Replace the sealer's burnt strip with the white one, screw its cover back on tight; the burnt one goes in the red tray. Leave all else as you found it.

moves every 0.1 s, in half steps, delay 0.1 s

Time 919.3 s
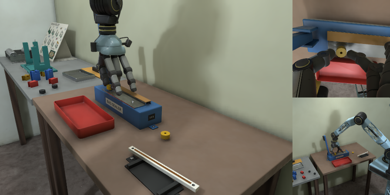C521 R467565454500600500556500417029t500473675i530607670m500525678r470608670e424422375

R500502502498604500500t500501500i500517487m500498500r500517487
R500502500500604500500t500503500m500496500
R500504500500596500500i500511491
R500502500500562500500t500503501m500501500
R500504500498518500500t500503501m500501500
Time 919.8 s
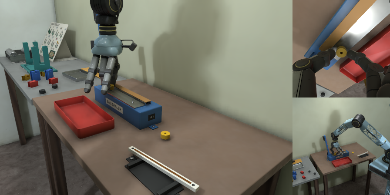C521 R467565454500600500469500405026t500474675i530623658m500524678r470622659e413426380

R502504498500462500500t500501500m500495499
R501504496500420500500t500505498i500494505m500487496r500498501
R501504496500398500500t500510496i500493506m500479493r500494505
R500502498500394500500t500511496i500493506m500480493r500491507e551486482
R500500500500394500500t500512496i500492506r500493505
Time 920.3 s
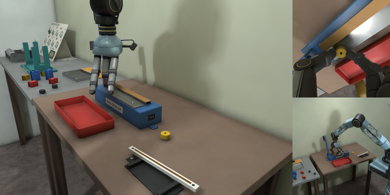C521 R467565454500600500502500400022t500476675i530621660m500521677r470618663e416425378

R500500498500394500500i500492506r500495504
R498500500500394500500i500492506r500498501
R498500498502396500500i500492505
R498500498502396500500i500492505
R498500498500396500500i500492505m500481493r500496502
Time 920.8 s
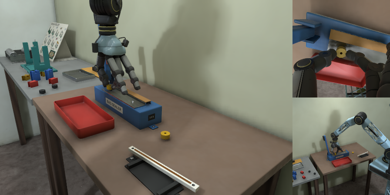C521 R467565454500600500576500435021t500477675i530611668m500521678r470608670e428422374

R498500498500418500500t500506498i500499501m500490497r500498502
R498498498500456502500t500499500i500505497m500499500r500501500
R498496498500510502500m500500499r500502499
R498498500500560500500t500499500m500500499
R498500502500594500500t500499500m500500499
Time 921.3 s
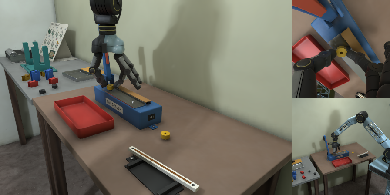C521 R467565454500600500599500490024t500476675i530608670m500523678r470608670e434421371

R500500502500604500500t500498500e461506516
R502500502498606500500t500496500m500502500
R502500502498604500500t500497500
R499500504500604500500
R500500502500604500500t500499500i500506496m500502500r500507495
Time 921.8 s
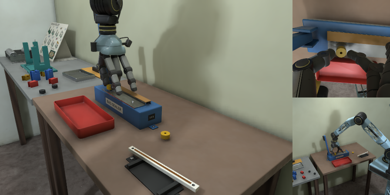C521 R467565454500600500563500423028t500473675i530609669m500525678r470608670e424423375

R500500500500604500500t500501501i500515488m500499501r500517487
R500502500498604500500t500503501m500496501
R500504500498596500500m500496500
R502504500500562500500t500505500m500494500
R500506498500526500500t500501499i500501499m500496498r500502498
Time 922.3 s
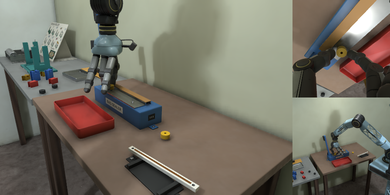C521 R467565455500600500469500405027t500474676i530623658m500524679r470622659e413426380

Rt500505498i500496503m500489496r500499500
Rt500510496i500494505m500482493r500495504
Rt500512496i500492506m500480493r500493506
Rt500512496i500492506m500480493r500494505
Ri500492506r500495504
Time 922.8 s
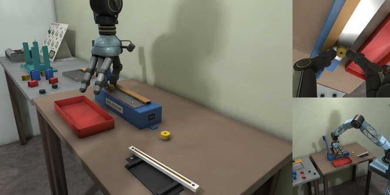C521 R467565455500600501458501409022t500477675i530619661m500521678r470615665e411426380

R502504500498476500500i500492505r500495503
R502502498498436500500i500492505r500496502
R500502498500406500500i500492505r500498502
R502502498500394500500i500493504r500494503
R502502498500392500500i500493504r500493504e554486480
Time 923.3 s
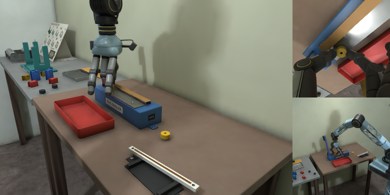C521 R467565454500600500492500400021t500477675i530607669m500521678r470608670e415425379

R502502498500392500500i500493504
R502500498502392500500r500494503
R500502498502392500500i500495503
R500502498500394500500i500495502r500496502
R500500500500394500500r500496501
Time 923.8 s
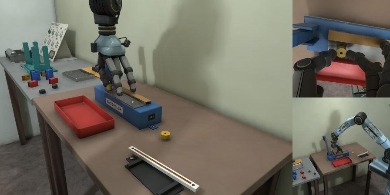C521 R467565454500600500569500427021t500477675i530598674m500521678r470600674e427422374

R500500500500400500500t500508498i500499501m500485495r500498501
R500498500500434502500t500503499i500502499m500495498r500501500
R500496500500478502500t500499500m500499500r500503499
R498498500500536500500m500501500
R500498500500578500500t500499500i500501500
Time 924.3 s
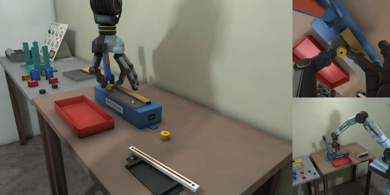C521 R467565454500600500600500492023t500476675i530596675m500523678r470598675e435421371

R500500502500600500500t500499500i500501500m500500499
R499500504500604500500t500497500m500502499
R500500502500604500500t500497500
R500500502500604500500
R502502502498604500500e461512518
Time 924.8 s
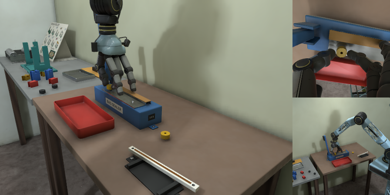C521 R467565454500600500564501423028t500474675i530597675m500525678r470599675e425422375

R502500502498604500500t500499501i500519489m500501501r500517489
R500500500498604500500t500502501i500527482m500497501r500526482
R500502500498604500500t500504501m500496501
R500504500500582500500t500505500m500495500
R500506500500544500500t500501500m500498499
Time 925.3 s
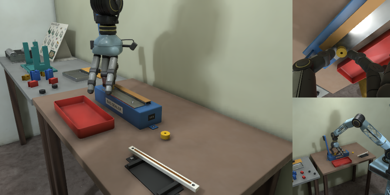C521 R467565455500600500477500403027t500474676i530620661m500524679r470621660e414426379

R500506498500490500500t500503499i500500501m500492497r500499501
R502506498498438500500t500507497i500494505m500485494r500493506
R500504498500406500500t500512496i500493506m500479492
R500502498500394500500t500511496i500490508r500492506
R502500498500392500500t500511496i500494504m500480493r500492506
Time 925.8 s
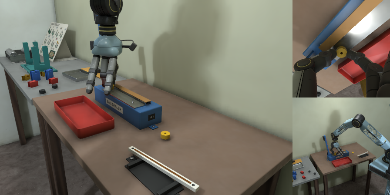C521 R467565455500600500492500400022t500477675i530617664m500522677r470619662e416425379

R502500498500392500500i500496503r500492506
R502500498502394500500i500498501r500492505
R502500498502394500500r500492505
R502500500502396500500r500492505e552492480
R500500500500396500500i500503498r500492505
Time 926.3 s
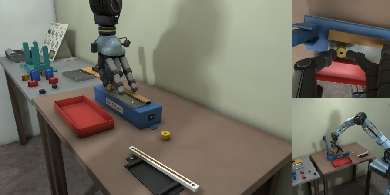C521 R467565454500600500576500435021t500477675i530605672m500522677r470607670e427422374

R500500500500404500500t500508497i500504498m500485495r500495503
R500498500500436500500t500503499i500502499m500495498r500501499
R500496500500480500500t500499500i500500499m500500499r500505497
R500496502500536500500i500499501m500501500
R500498502500580500500t500499500
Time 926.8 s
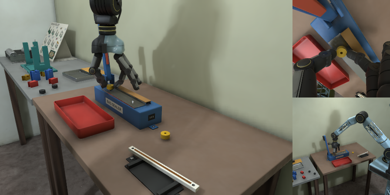C521 R467565454500600500600500493024t500476675i530605672m500523678r470603672e435421371

R500500502500602500500t500499500m500501500
R500502502500606500500t500497500i500501499m500502500r500503498
R500500502500604500500i500502499m500503500
R500500502500604500500m500502500
R500500500500604500500t500498500i500509494r500507495e461510516
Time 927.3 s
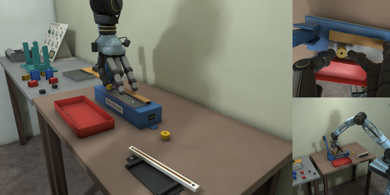C521 R467565454500600500570500429028t500474675i530605672m500525678r470607670e425422375

R500500500498604500500t500499501i500514490r500516487
R502500500498604500500t500502501i500516487m500497501r500515488
R500502502498604500500t500504500m500496500
R500504500500582500500t500505500m500495500
R500504498500542500500t500501500m500498499
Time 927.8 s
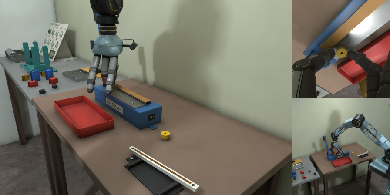C521 R467565455500600500477500403028t500474676i530620661m500525678r470623658e414426379

R502504498500496500500t500503499i500503497m500494498r500499501
R500504498500454500500t500507497i500499500m500487495r500496503
R500504498500428500500t500512496i500496504m500480493r500493505
R500502498500418500500i500494505m500480493r500492506
R502500498500436500500t500505498i500499500m500491497r500499501
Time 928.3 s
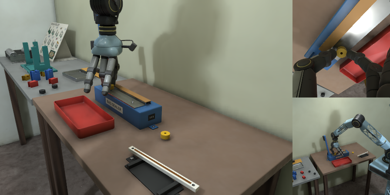C521 R467565454500600500484500401022t500477675i530617664m500522677r470621660e415425379

R502498500500466500500t500499500i500503497m500501500r500505497
R500498500m500502500
R500498500t500499500i500506495m500502500
Rt500499500m500501500
Rt500498500m500501500
Rt500498500m500502500
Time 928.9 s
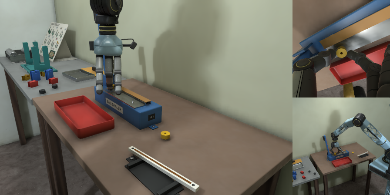C521 R467565454500600500513500401026t500475675i530614666m500524677r470623658e418424377

Rt500500501i500511491m500500501r500502499
R500502500t500503501m500496501
R500504500i500509492
R500506500t500504500m500495500
Rt500504498i500500499m500493497r500499500
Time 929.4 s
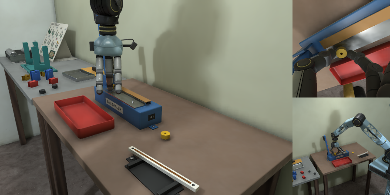C521 R467565454500600500513500401025t500476676i530624658m500523679r470624658e418424378

R500504500t500508497i500494505m500486495r500496503
R500502500500492500500t500511495i500493506m500481492r500493506
R500502498500458500500t500511496i500492506r500493506
R500500498500422500500t500512496i500492506m500481493r500494504
R500498498500402500500i500492506r500494504
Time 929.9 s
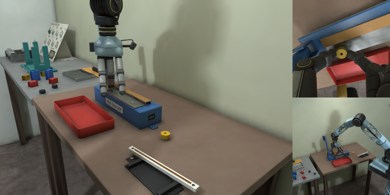C521 R467566454500600500523500403022t500477675i530617663m500522678r470615665e419424377

R500498498502396500500i500492505r500495503e550488480
R500498498502396500500i500492505r500493504
R500498498502398500500i500492505r500493504
R498496500500406500500i500492505r500493504
R500494500500420500500i500492504r500494503
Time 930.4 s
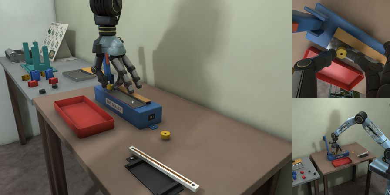C521 R467566454500600500594500465022t500477675i530605671m500522678r470604672e430422373

R500492500500452500500
R500490498500482500500i500495502r500496502
R498490500i500496502r500496502
R500490500
hold
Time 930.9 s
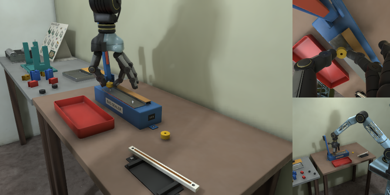C521 R467564454500600500600500494022t500477675i530596675m500522678r470598675e434421370

hold
Rr500498500
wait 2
R501488496500498500500
R502480486
R509478459500494500500
R514488427500492500500
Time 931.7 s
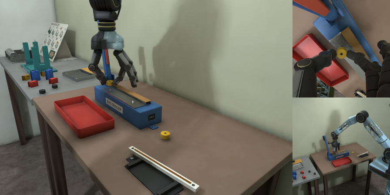C521 R467562454500600500600500495022t500477675i530594676m500522678r470594676e434419369

R520496398500492502500
R520498384500492502500
R522498376500490500500
R522500376500488500500e518456428
R522500376498488500500
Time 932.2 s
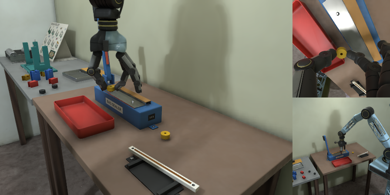C521 R472560429500600501600500502022t500477675i530594676m500522678r470594676e437408354

R523500378498490502500
R520506384498490502500
R519518394498492500500
R514542421498494500500
R508560453
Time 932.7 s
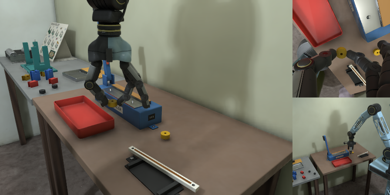C521 R477560401500600501599500511021t500477675i530594676m500522678r470594676e440399339

R503576480
R501578494
R498566500
R500550500
R500532500
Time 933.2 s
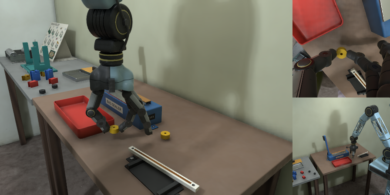C521 R478578392500600500599500513021t500477675i530594676m500522678r470594676e448407347

R500520500
R500508500
R500502500
hold
hold
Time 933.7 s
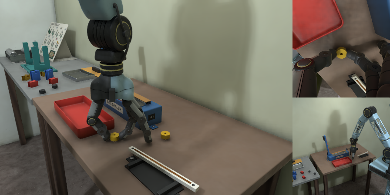C521 R478583392500600500599500512021t500477675i530594676m500522678r470594676e450410350

Rt500506498m500490497
R500498500t500501500m500499500
Rt500499500m500501500
Rt500499500
Rt500499500m500500499
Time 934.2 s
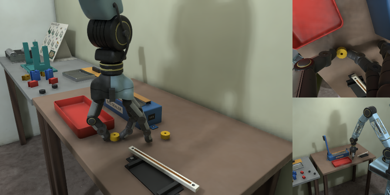C521 R478583392500600500599500512024t500476675i530594676m500524678r470594676e450410350

Rt500499500i500502499m500500499r500502499
Rt500495500i500504498m500504500r500504498
Rt500493500i500516491m500505500r500516491
Ri500520489r500520489
Rt500497500i500520488m500502500r500517490
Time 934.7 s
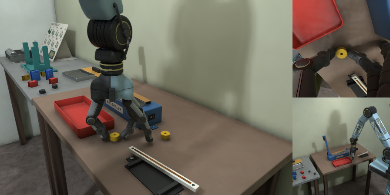C521 R478583392500600500599500512032t500472676i530599674m500527678r470600673e450410350

R500496498i500515489r500515490
R500486498r500510492
R500468500r500507494
R500448500i500505496
R500430500500498500500
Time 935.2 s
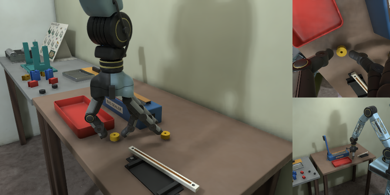C521 R479580392500600500599500512037t500469676i530620661m500529678r470621660e449408348

R500416498i500504496r500503497
R500416500500500500500
R500428500r500503497
R500450500r500503497
R500470500r500506494
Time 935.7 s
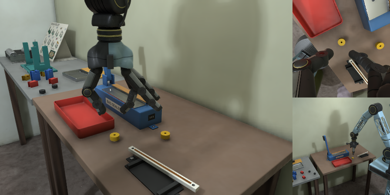C521 R478561392500600500599500513037t500469676i530624657m500529678r470618663e440398336

R500486500
hold
hold
hold
Rt500497501i500498501m500503501r500504496
Rt500482506i500491508m500518505r500497502
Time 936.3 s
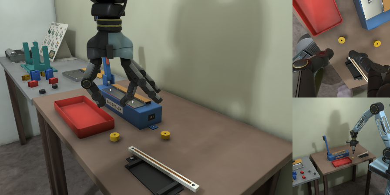C521 R478557392500600500599500513037t500469676i530624657m500529678r470619662e438396333

Rt500460506i500479515m500540505r500485510
Rt500446500i500471518m500547501r500483511
Ri500474514m500543495r500481509
Rm500527495r500489504
Rt500485495m500514496
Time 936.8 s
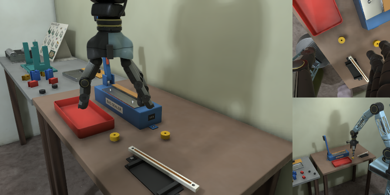C521 R478557392500600500599500513141t500418679i530594676m500582680r470594678e438396333

hold
Rt500495498
R501500504500492500500t500501499i500495501m500497500r500496500
R500500510500478500500t500506500i500492501m500493500r500493500
R502500523500454500500t500509500i500489500m500490500r500490500
